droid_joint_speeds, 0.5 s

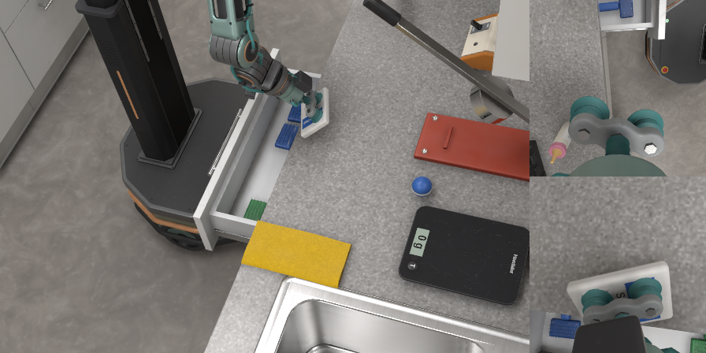R joints 120 -1 -29 115 -45 27 -35, 560 -316 52, 61 19 -77, 33 -94 3, 0. L joints 141 -6 51 93 37 -48 88, 485 -43 254, -1 -4 -100, -95 31 -1, 40. Torso joints 753. Camera 1029 -1354 1407, -31 50 -81, 93 34 -14

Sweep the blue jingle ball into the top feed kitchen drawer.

[0.00, 0.00, 0.00, 0.00, 0.00, 0.00, 0.00, 1.00, 0.00, 0.00, 0.00, 0.00, 0.00, 0.00, 0.00, 0.00, 0.000]
